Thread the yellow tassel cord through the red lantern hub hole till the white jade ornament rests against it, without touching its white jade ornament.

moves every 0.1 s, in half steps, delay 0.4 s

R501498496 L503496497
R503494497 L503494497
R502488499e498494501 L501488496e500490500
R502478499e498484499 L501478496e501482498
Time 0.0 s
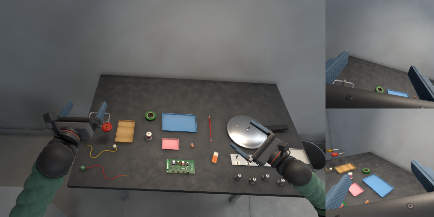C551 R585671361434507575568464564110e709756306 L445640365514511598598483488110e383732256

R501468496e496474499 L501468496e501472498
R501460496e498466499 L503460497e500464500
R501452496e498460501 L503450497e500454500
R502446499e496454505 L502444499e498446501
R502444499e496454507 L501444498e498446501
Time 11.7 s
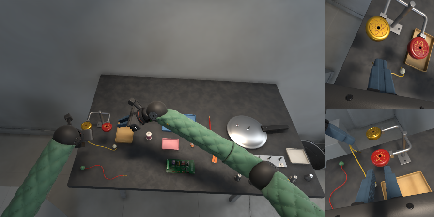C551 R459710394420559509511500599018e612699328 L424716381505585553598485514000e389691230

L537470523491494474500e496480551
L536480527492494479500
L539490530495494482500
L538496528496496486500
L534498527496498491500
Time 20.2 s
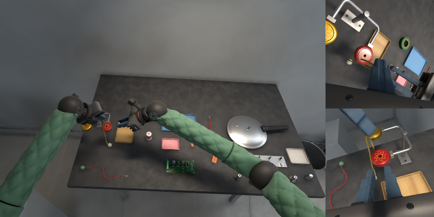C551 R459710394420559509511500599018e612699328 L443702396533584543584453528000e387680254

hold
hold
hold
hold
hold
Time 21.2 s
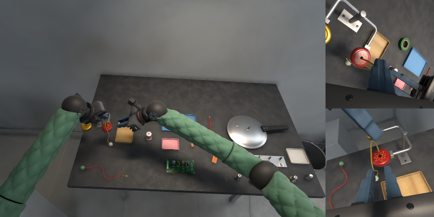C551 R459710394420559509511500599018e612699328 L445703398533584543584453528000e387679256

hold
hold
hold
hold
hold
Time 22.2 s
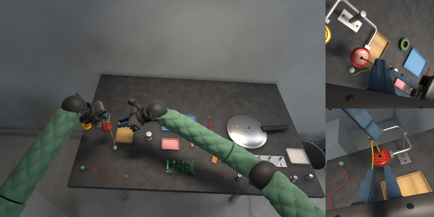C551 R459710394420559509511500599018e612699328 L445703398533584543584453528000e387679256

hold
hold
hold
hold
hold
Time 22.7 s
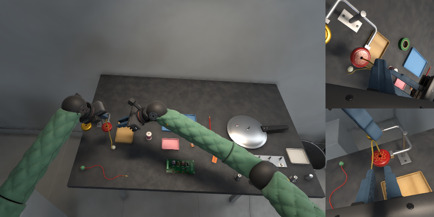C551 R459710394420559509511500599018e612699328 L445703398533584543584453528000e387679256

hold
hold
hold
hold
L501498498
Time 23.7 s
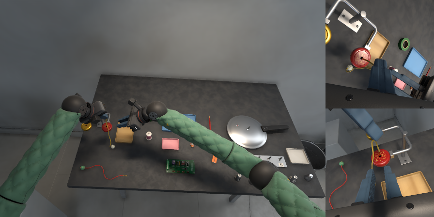C551 R459710394420559509511500599018e612699328 L445703398533584543584453528000e387679256

R502532499500500506500 L499520496
R502540499502500507500 L497524495
R503546497502500509500 L499528496
R503544497502500509500 L501528496
R503544497502500509500 L501524496
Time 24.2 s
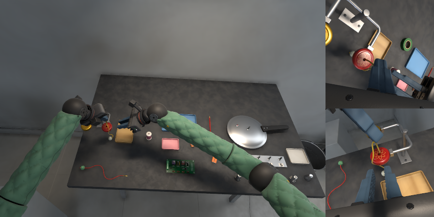C551 R459713394418557509511500599018e613701327 L444707398533584543584452528000e387681255

R502542499502500509500 L501516496
R502534499500500506500 L501506496
R502522499501500504500 L503500497
R503512497
hold
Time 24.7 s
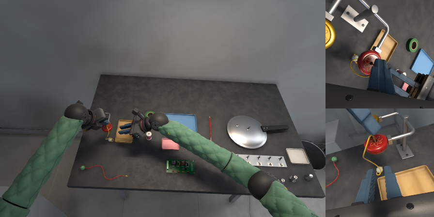C551 R459726394414551509511500599018e613709322 L444715398533584543584453528000e388684254

hold
hold
hold
hold
hold
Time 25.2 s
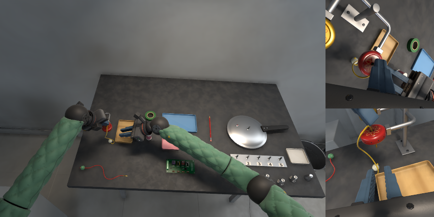C551 R459731394413548510511500599018e613713319 L444716398533584543584453528000e389685254

hold
hold
hold
Re492484512
Re503464526
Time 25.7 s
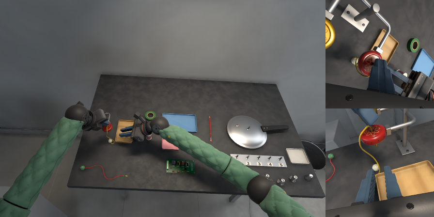C551 R459731394413549510511500599018e613713319 L444716398533584543584453528000e389685254

R502494499e508452536
Re506448535
Re504448535
Re501446532
Re496448528
R499496498e489456522
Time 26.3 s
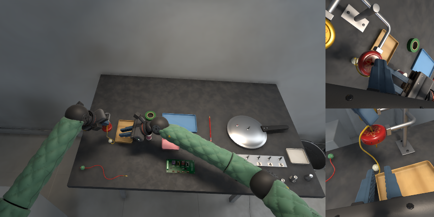C551 R459731394413548510511500599018e616707323 L444716398533584543584453528000e389685254

R490496497e474476511
R478498498e457496498
R460496501
R447498503
R443498502
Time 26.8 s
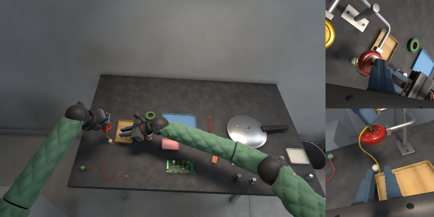C551 R459731394413548510511500599018e620693332 L444716398533584543584453528000e389685254

R449496502 L501496496
R460496501
R468496501
R479496500
R488494499
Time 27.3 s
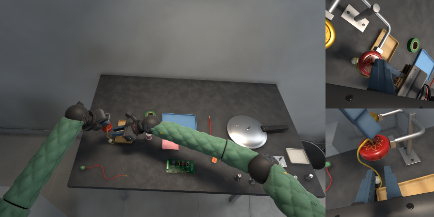C551 R448731395413548509510500599018e608692331 L444716398533584543584453528000e389685254

hold
hold
R501496496
R501496496500500500497
hold
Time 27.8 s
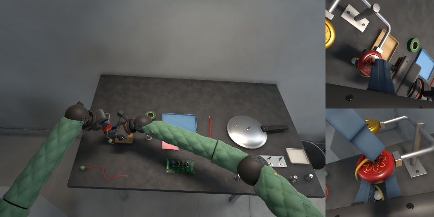C551 R440732396413549509511500599018e599691329 L444716398533584543584453528000e389685254

hold
R501494496500502500497
hold
R501494496502500501497
hold
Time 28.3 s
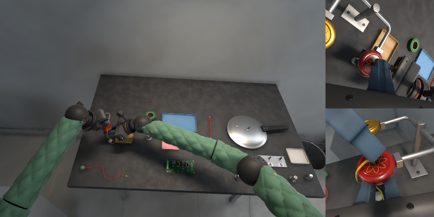C551 R439732396413549509511500599015e598691329 L444716398533584543584453528000e389685254

R501494496500500500497
hold
R501492496500500500497
hold
hold
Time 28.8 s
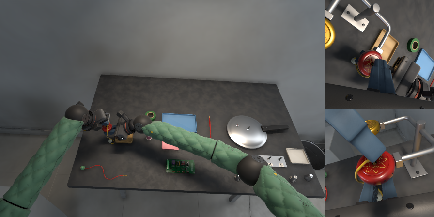C551 R439732396413548510511500599009e598691329 L444716398533584543584453528000e389685254

R502492494500500500507
hold
hold
R501494496502500499500
hold
hold
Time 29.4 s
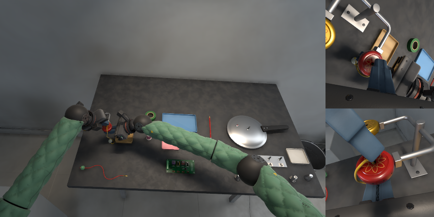C551 R440732396413548509511501599002e598691329 L444716398533584543584453528000e388685254

L501496498500500500513
hold
hold
hold
L501494496
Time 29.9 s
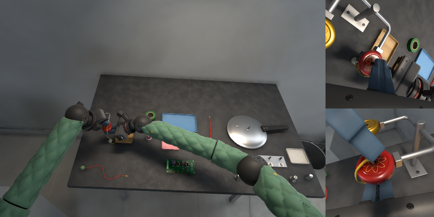C551 R440732396413548510511500599003e598691329 L444716398533584543584453528000e389685254

L501488496
R504492495 L501478496
R510494495 L500462494
R521496494501502498500 L498448491
R538498492499504496500 L494436486
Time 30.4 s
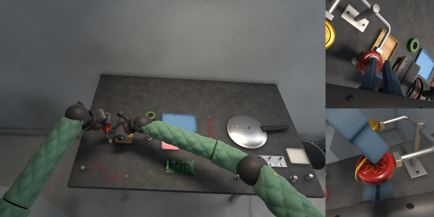C551 R440732396413548510511500599003e598691329 L444716398533584543584453528013e389685254

R548498491498504493500 L489430480
R557500492498504491500 L486424477
R560500486498504491500 L486422475
R564496479499504489500 L486426477
R568492474498506487500 L488434478
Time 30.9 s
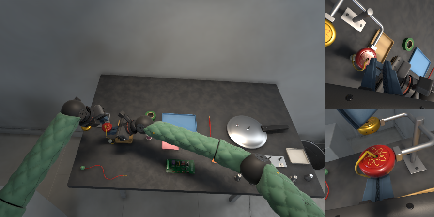C551 R443732395414550511512500599003e603690331 L443706397533584543584453528013e387681254

R571492471498506487500 L491448483
R574492469496506486500 L495464488
R572492469496508484500 L500482494
R572492469496508484500
R569494470498506487500
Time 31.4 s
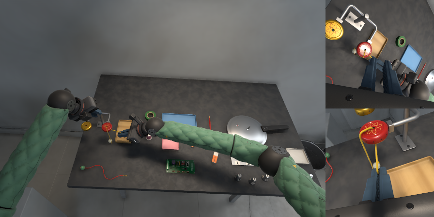C551 R459732392419557514517500599003e620683337 L439688391533584543584453528013e385677251

R567494472497504489500 L501498496
R557494475498504491500
R545494482
R536496485
R533498487
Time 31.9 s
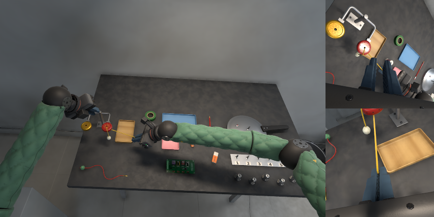C551 R477731385428567518524500597003e638676340 L438684390533584543583453528013e385676251

R529498488
R526496489e513496500
R519496491
R512496493
hold
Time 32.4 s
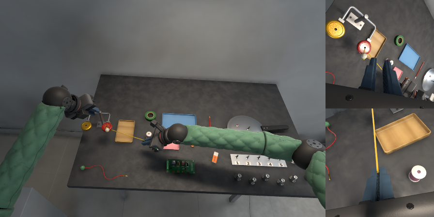C551 R489731380431570518525500597003e649675339 L438684390533584543584453528013e385677251

R503498497
hold
hold
hold
R493500496499500496500
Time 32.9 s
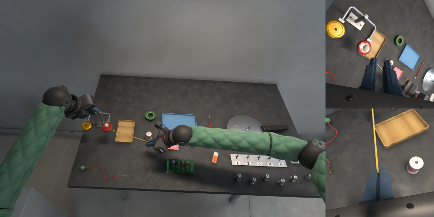C551 R493731379431570518525500597003e653674339 L438684390533584543584453528013e385677251

R483504495498500491500
R464510494496500484500
R452518492495500482500
R450524494497500482500
R454530493498500487500
R464532494
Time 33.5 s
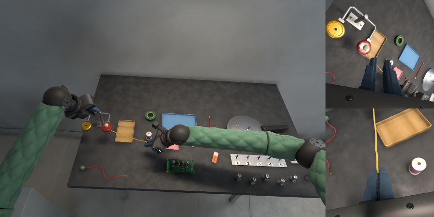C551 R490732379434573517525500597003e650674339 L438684390533584543584453528013e385677251

R473532494499502498500
R482522497
R488514497500500500512
R493506496
hold
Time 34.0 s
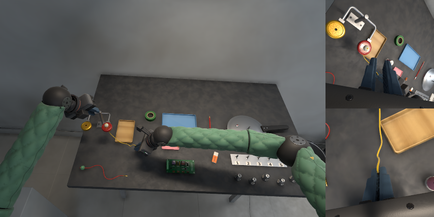C551 R478740378443581515525500597003e633673341 L438684390533584543584453528013e385677251

hold
R502494499
R502488499
R503478497
R505460497
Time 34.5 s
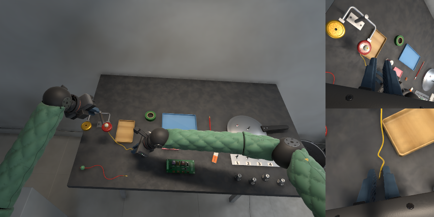C551 R476743377443581515525500597015e629675340 L438684390533584543584453528013e385677251

R506442495e497470510
R512428493
R519420493
R521420492
R521422492
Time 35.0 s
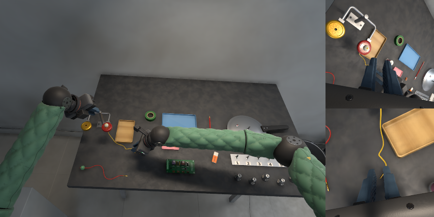C551 R476738378443581515526500597015e630673341 L438684390533584543584453528013e385677251

R517438492
R512460495
R507480498
R503490497
hold
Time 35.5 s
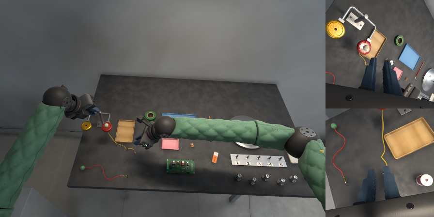C551 R481719376443581515525500597015e636662344 L438684390533584543584453528013e385677251

hold
hold
hold
hold
hold
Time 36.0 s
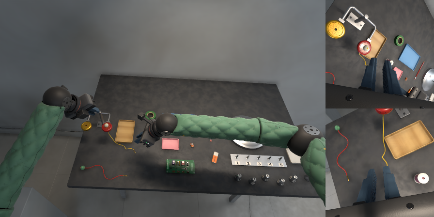C551 R482715376443581515525500597015e637659344 L438684390533584543584453528013e385677251

hold
hold
hold
hold
hold
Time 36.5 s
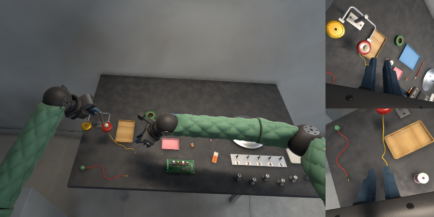C551 R482715376443581515525500597015e637659344 L438684390533584543584453528013e385677251

hold
hold
hold
hold
hold
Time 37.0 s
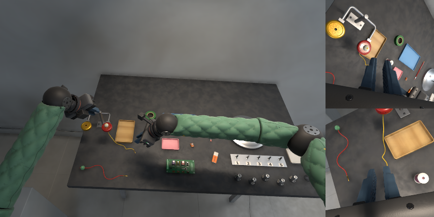C551 R482715376443581515525500597015e637659344 L438684390533584543584453528013e385677251

done
